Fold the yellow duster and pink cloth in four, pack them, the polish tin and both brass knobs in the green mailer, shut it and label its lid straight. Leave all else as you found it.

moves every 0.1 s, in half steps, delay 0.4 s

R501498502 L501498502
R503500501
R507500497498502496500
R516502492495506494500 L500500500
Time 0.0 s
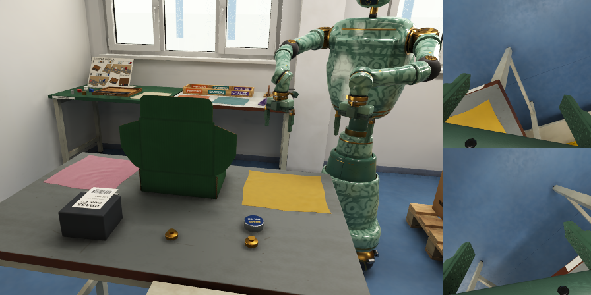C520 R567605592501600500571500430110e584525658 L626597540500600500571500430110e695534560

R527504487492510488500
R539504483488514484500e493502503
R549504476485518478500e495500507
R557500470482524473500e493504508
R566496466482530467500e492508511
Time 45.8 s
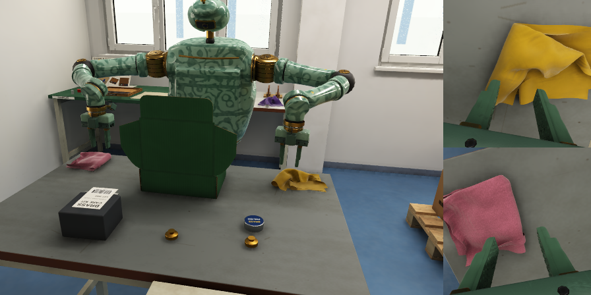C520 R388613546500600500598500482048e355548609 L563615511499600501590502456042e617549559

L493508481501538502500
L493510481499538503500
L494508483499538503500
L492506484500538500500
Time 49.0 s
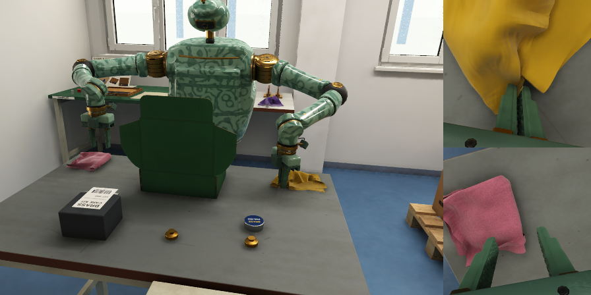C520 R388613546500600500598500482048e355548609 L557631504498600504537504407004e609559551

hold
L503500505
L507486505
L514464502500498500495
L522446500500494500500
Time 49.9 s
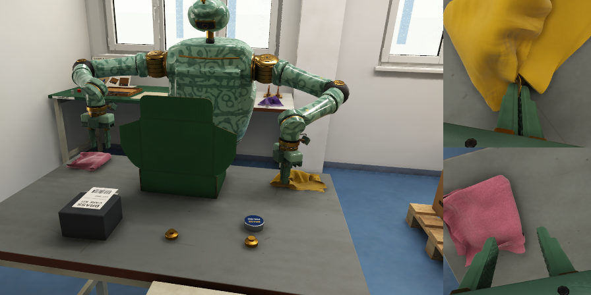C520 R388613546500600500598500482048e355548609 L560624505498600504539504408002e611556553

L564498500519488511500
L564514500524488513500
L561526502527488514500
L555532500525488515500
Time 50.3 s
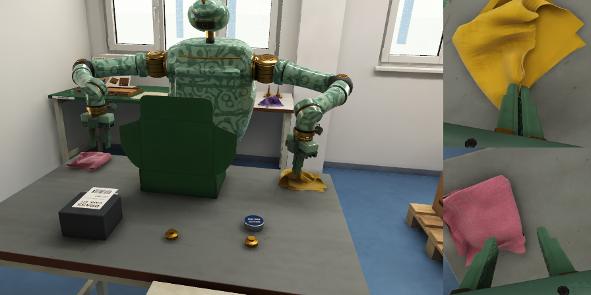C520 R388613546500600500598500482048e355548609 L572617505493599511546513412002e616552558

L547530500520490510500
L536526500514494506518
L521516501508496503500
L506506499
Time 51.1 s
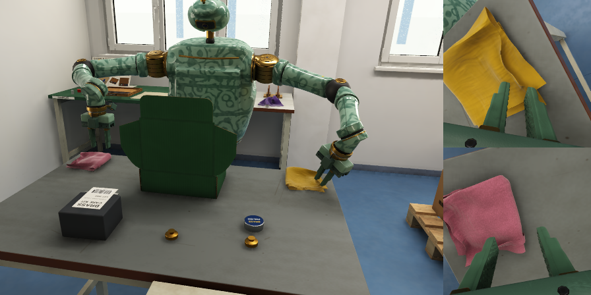C520 R388613546500600500598500482048e355548609 L590626504476591534552541425020e612556555

L521488470483500488500
L517470476489500492505e503482496
L505454488493496495500
L490448503496488497519
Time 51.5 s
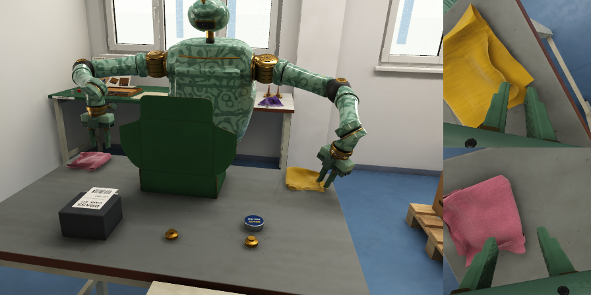C520 R388613546500600500598500482048e355548609 L593627500484596523555528421020e614555556

L472460516498478496500
L460478524497470493504
L456488528496466491500
L454492529497464493500
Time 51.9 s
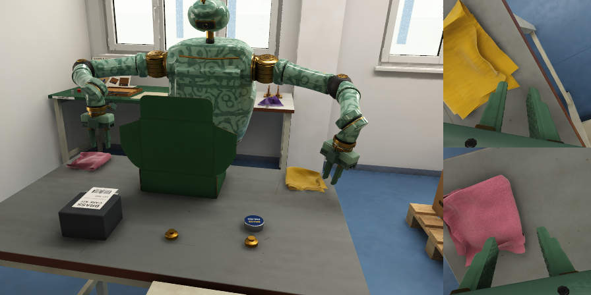C520 R388613546500600500598500482048e355548609 L593617498487598516561521423044e615551558

L452492530497464493500
L452494530495464494500
L455494531494464492500
L453494532496464491500
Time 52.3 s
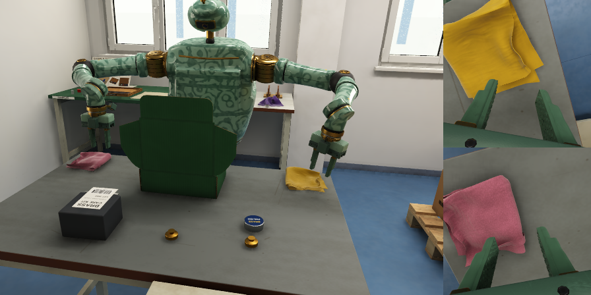C520 R388613546500600500598500482048e355548609 L585615503490599511577515438048e619548562

L453492532497464493500
L455492531497464493500
L459494526497466493500
L467494523497472495500
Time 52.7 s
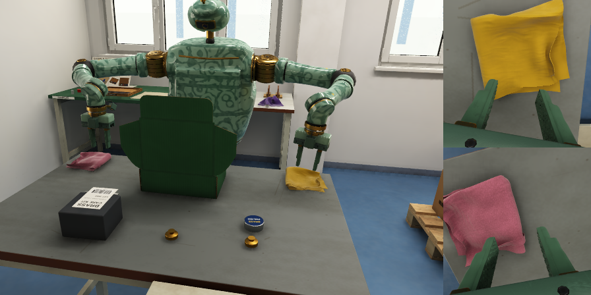C520 R388613546500600500598500482048e355548609 L575613509495600504592507461048e620547565

L477496516498482496500
L488498508499492498500
hold
hold
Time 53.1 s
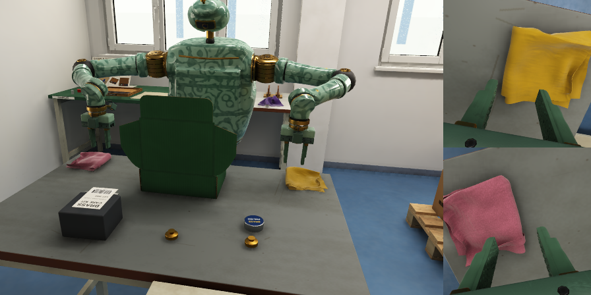C520 R388613546500600500598500482048e355548609 L566612515499600500599501484048e619548563

hold
R498510501501500502500 L501512502500498500500
R496526502 L503526501499498498500
R495548504500502504500 L504546498500498496500
R492562506501502506500 L505562496499498494500
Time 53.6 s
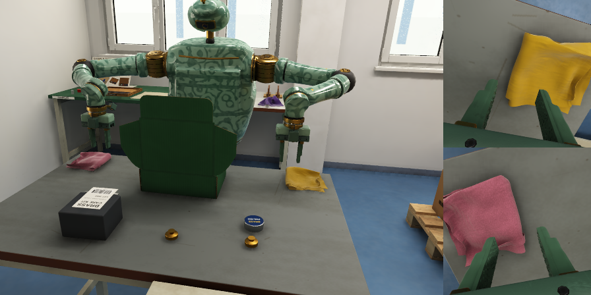C520 R388613546500600500598500482048e355548609 L565612516500600500599500488048e619548563

R494562505500502504500 L503564496
R495554503499502503500 L502554499499500498500
R497538504 L501538502499500498500
R499526503 L501526502
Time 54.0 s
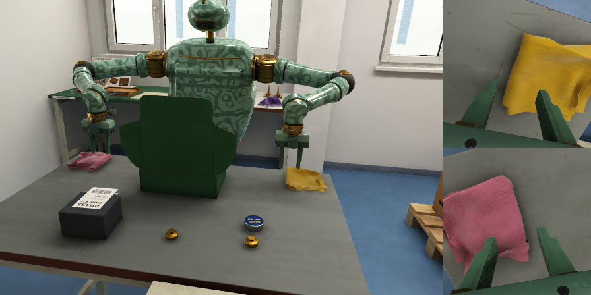C520 R387622546497600501598503481048e355551608 L565622515503600500599497490048e617551561

R500514500 L500514500
R500508500 L500506500
R498508501 L504506500
R495508503501500502493 L506506499500500500493
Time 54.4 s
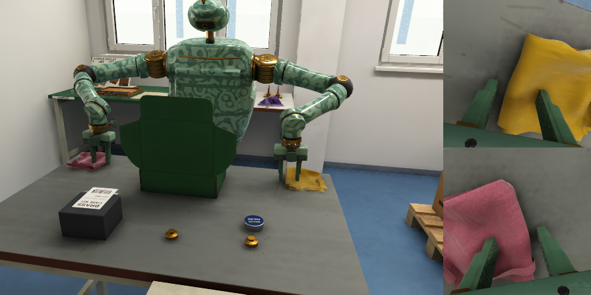C520 R386632547496600500598504480048e356554607 L566631515505600500599495490048e616554559

R490508503 L511506499
R488508503501500502487 L509506500500500500493
R487508504 L509506500
R490508503503500501490 L509506500502500499490
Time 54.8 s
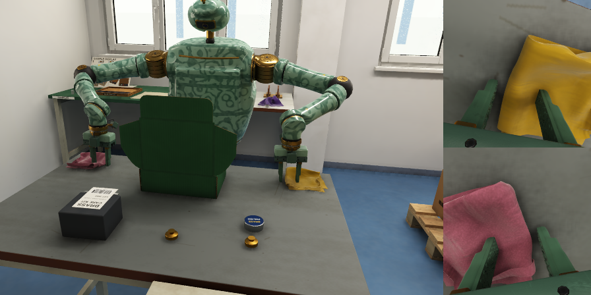C520 R386632547497600500598503480047e356554607 L566631515504600499599496490041e616554560

R488508503502500499490 L511506499502500499490
R490508503500500500494 L509506500501500502494
R490510503 L511506499
R491510504502500499491 L509506500500500500492
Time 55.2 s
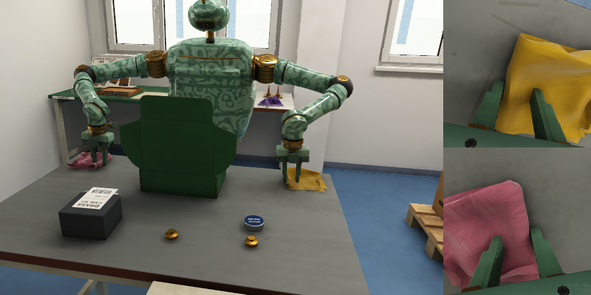C520 R384632547495600501598505480024e356554608 L568631515505600499599495490024e617554561

R489510505502500499491 L509506500
R493510503502502499494 L508506498502500499494
R493510503500502500494 L506506499502498499494
R495510503500500500500 L506508499
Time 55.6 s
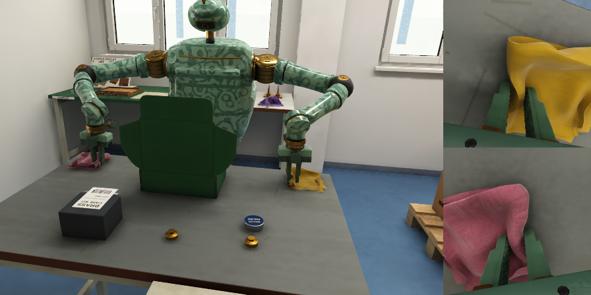C520 R382631547496600500598504480011e355554609 L570631515504600499599495490013e617553562

R495510503 L506508499500500500500
R495510503
L504508500500500500490
hold
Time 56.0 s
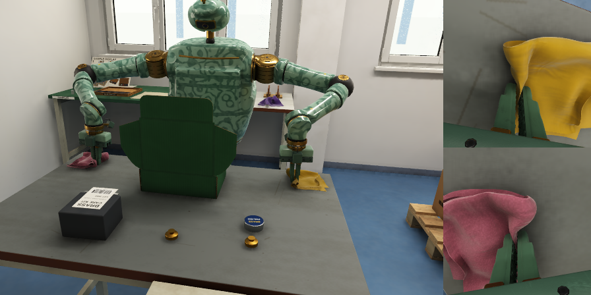C520 R381631547496600500598504480004e355553610 L571631514504600499599495490006e618553562

R496510502
hold
L503504501
L503494501
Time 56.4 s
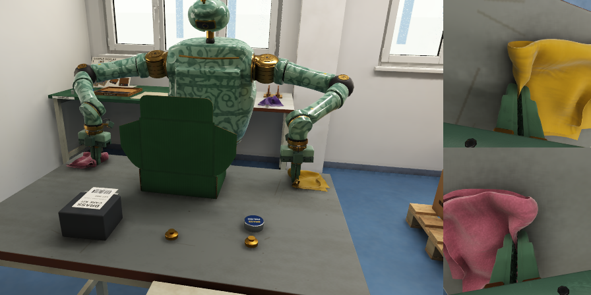C520 R381631548496600500598504480004e355553610 L571631514504600499599496490003e618553562

L502478499
L499448498
L497424499
L498414501
L498414501
L499428498
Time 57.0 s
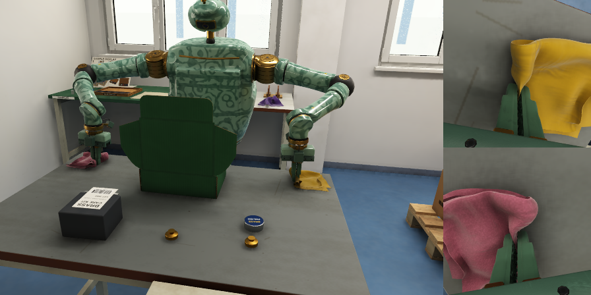C520 R381631548496600500598504480004e355553610 L572628514504600499599496490003e619551563

L499448498
L497472499
hold
L497498499
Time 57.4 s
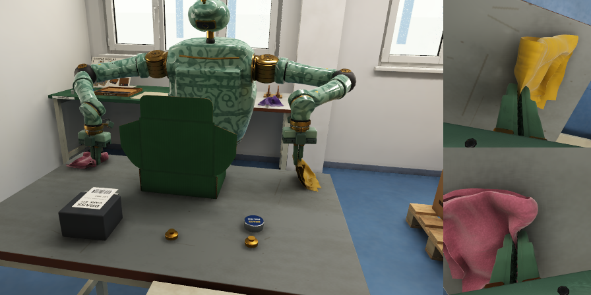C520 R381631548496600500598504480004e355553610 L571610515504600499599496490003e620546566

hold
hold
hold
hold
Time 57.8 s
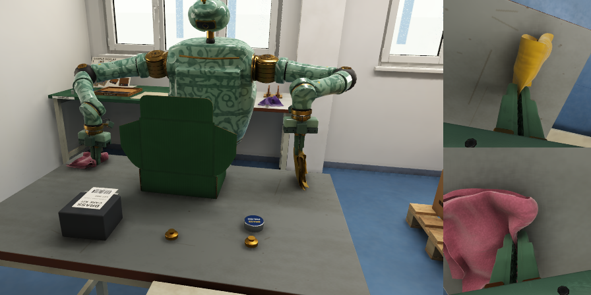C520 R381631548496600500598504480004e355553610 L571605515504600499599496490003e620546565

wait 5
L485494496e494490487
L468486493500502500500e489492477
L442472486501502502500
L420462481501504502500
L406456477501504502500
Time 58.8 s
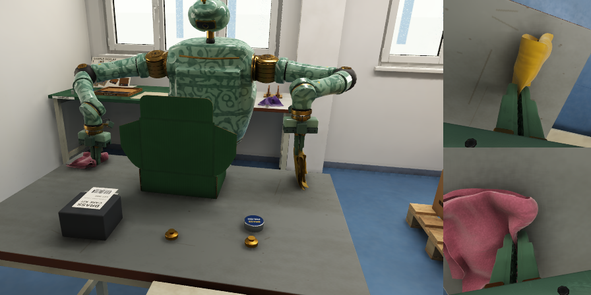C520 R381631548496600500598504480004e355553610 L571605515504600499599496490003e620545564

L400456477501504502500
L398454478501504502500
L399454476500506504500
L399454476
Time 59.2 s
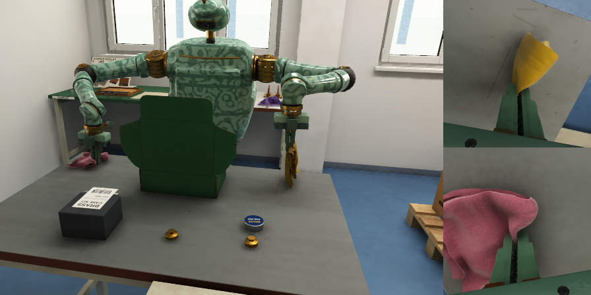C520 R381631548496600500598504480004e355553610 L558598511503600499599497488003e612544552

L400456477499504503500
L399466480499504503500
L400478486
L401494493501502502500
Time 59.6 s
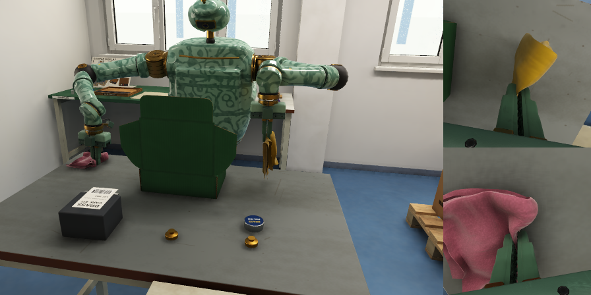C520 R381631548496600500598504480004e355553610 L536588506502600500599498484003e597539537

L403510496
L411530501498500501500
L422546504497500499500e430530480
L433558508498500496500e435538485
